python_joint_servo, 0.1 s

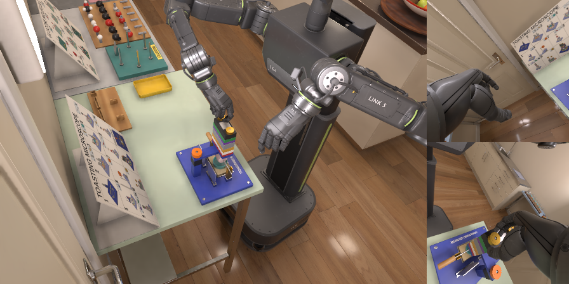R joints 105 32 -99 107 126 -57 -45, 409 5 248, 1 -2 -100, -34 94 -2, 30, tips 12 18 104, 20 61 105, 6 61 105, -8 34 55, -18 33 49. L joints 143 66 -110 112 95 -81 43, 472 279 420, 0 0 -100, -100 4 0, 33, tips 13 -8 105, 12 -70 105, 5 -37 62, -9 -34 56, -18 -32 50. Torso joints 739. Base. Camera 926 606 1046, -41 -50 -76, -81 58 6
right.servo_j([1.831, 0.561, -1.731, 1.865, 2.194, -1.003, -0.777])
right.gripper.move(0.030)
right.move_thumb(0.012, 0.018, 0.104)
right.move_index(0.020, 0.061, 0.105)
right.move_middle(0.006, 0.061, 0.105)
right.move_ring(-0.008, 0.034, 0.055)
right.move_little(-0.018, 0.033, 0.049)
left.servo_j([2.488, 1.150, -1.923, 1.957, 1.652, -1.416, 0.749])
left.gripper.move(0.033)
left.move_thumb(0.013, -0.008, 0.105)
left.move_index(0.012, -0.070, 0.105)
left.move_middle(0.005, -0.037, 0.062)
left.move_ring(-0.009, -0.034, 0.056)
left.move_little(-0.018, -0.032, 0.050)
torso.move(0.739)
base.move(0.000, 0.000, 0.000)

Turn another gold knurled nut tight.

right.servo_j([1.747, 0.427, -1.659, 1.650, 2.349, -1.335, -1.299])
right.move_thumb(0.013, 0.018, 0.104)
right.move_middle(0.007, 0.061, 0.105)
right.move_ring(-0.008, 0.034, 0.054)
right.move_little(-0.017, 0.033, 0.050)
left.servo_j([2.488, 1.151, -1.923, 1.959, 1.652, -1.416, 0.749])
left.move_thumb(0.013, -0.008, 0.104)
left.move_little(-0.017, -0.032, 0.049)
